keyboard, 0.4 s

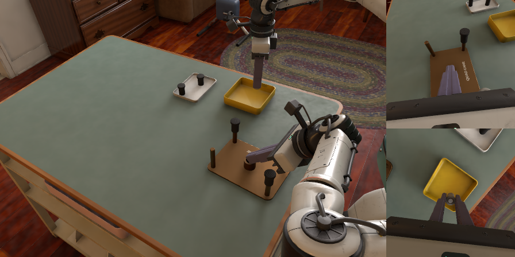R 162 619 856, 0 100 0, 15 0 99, 25. L 110 645 559, -54 72 43, 63 1 78, 0. Base. Camera 689, -5 69 72, 100 7 0

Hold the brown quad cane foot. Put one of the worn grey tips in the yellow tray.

R> d1 f32 s1 x25
